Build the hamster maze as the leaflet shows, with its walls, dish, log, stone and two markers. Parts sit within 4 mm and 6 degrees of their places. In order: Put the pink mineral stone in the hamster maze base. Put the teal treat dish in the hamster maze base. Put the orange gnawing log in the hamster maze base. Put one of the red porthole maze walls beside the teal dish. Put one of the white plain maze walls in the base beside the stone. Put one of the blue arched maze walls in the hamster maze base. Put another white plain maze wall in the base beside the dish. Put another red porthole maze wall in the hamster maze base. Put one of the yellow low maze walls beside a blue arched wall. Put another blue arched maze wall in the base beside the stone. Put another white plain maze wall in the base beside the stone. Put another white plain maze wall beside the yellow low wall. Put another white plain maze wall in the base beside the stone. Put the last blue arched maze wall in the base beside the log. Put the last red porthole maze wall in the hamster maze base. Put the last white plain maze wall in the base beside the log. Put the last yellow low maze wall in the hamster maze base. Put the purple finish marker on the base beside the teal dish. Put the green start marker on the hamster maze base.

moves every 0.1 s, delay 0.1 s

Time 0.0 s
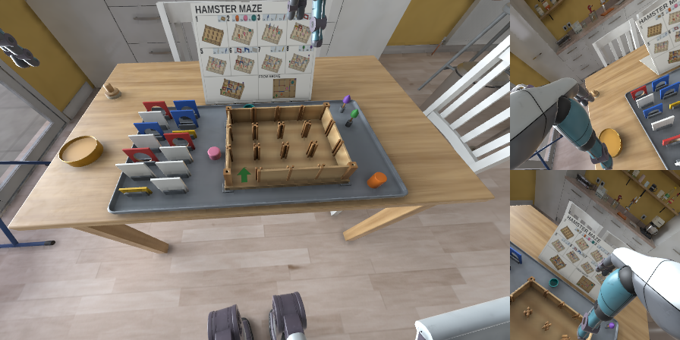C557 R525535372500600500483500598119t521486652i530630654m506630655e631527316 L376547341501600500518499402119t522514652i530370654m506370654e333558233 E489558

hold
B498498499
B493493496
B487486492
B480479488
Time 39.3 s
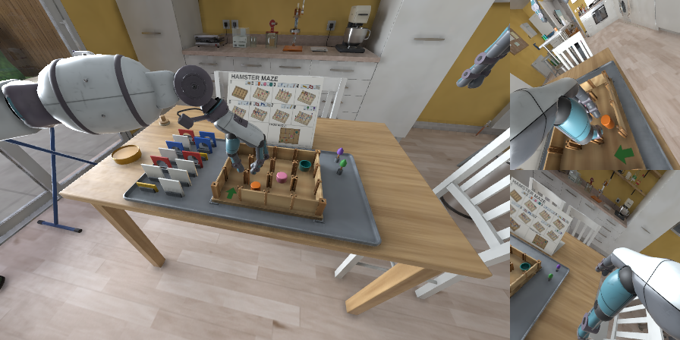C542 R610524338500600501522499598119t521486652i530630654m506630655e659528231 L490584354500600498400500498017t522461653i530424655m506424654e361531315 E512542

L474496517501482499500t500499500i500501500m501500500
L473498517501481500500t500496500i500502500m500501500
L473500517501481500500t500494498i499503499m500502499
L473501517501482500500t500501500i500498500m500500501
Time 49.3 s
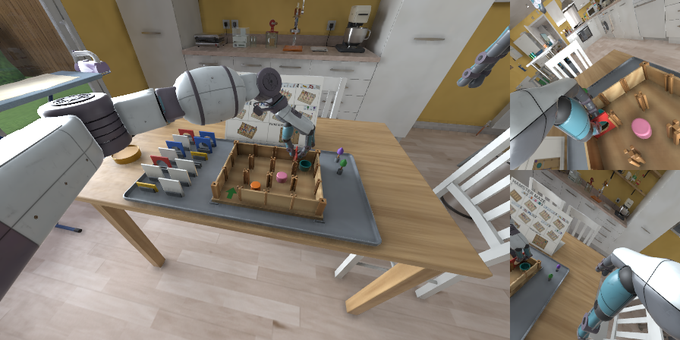C542 R610524338500600501522499598119t521486652i530630654m506630655e659528231 L536593383506600498404507526006t521455652i530428653m506429654e409543341 E512542

Lt500502500m500497500
L500499500t500502501i500499501
L500492500t500502501
L499484500i500499501m500499500
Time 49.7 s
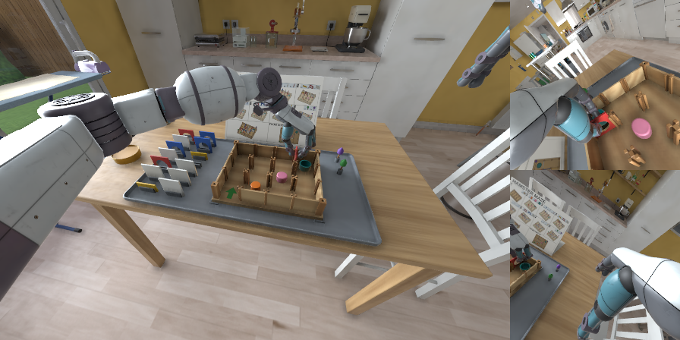C542 R610524338500600501522499598119t521486652i530630654m506630655e659528231 L536593383506600498404507526012t521458653i530426654m506426654e410543341 E512542

L494480499500497500500t500501500
L486481498500493500500
L472484497500488500500e466486490
L459489495500485500500e452486483
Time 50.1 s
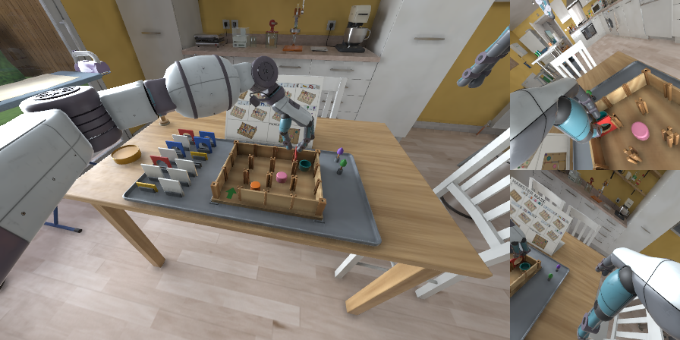C542 R610524338500600501522499598119t521486652i530630654m506630655e659528231 L531585382506600498402507519013t521459653i530425655m506425654e405539340 E512542

L450494494500483500500e445489477
L447498494499482500500e446492474
L447499494499481500500e446492470
L448500494499481500500e449493468
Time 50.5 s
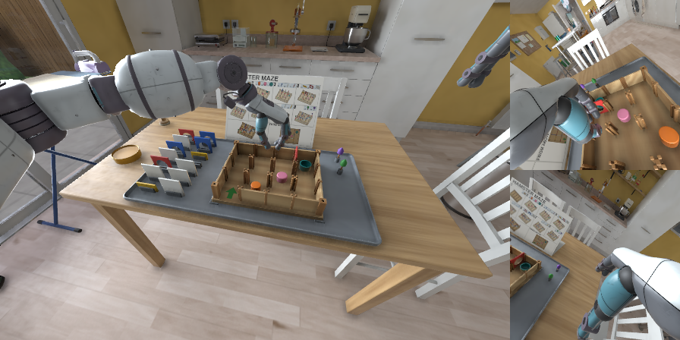C541 R610523338500600501522499598119t521486652i530630654m506630655e659528231 L510583381506600500400506493014t521459653i530425655m506425654e384534331 E512542

L447500493500482500500e452494466
L446500493499482501500e454495464
L447499494499481501500e457497463
L448500494499481500500e462497463
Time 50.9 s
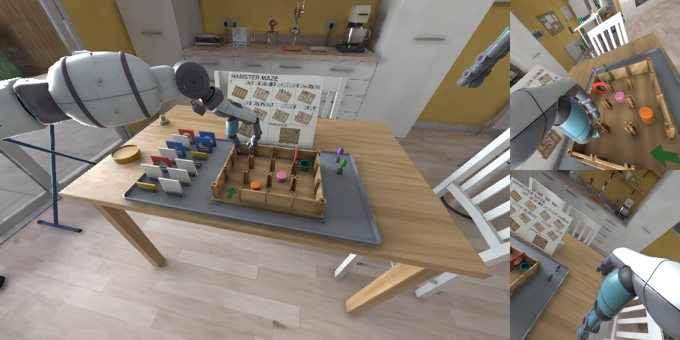C542 R610523338500600501522499598119t521486652i530630654m506630655e659528231 L487582378506600501406506466014t521459653i530425655m506425654e362532316 E512542

L447501494500482500500e463497460
L447499494500482501500
L447501494499481501500
L447501494499481501500
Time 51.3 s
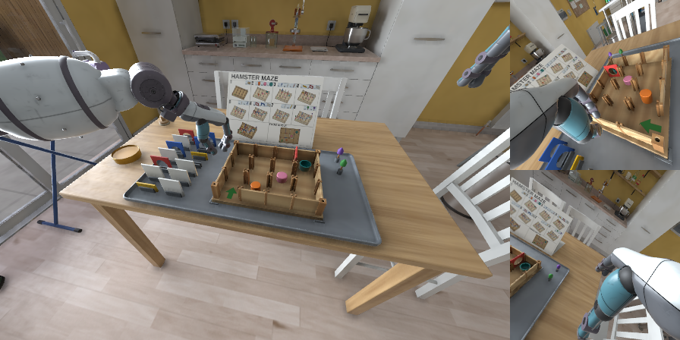C541 R610524338500600501522499598119t521486652i530630654m506630655e659528231 L464583376505600502420506441014t521459653i530425655m506425654e346531299 E512542

L447500494499482501500
L447500494499482501500
L448500494500481501500
L448500494500481501500
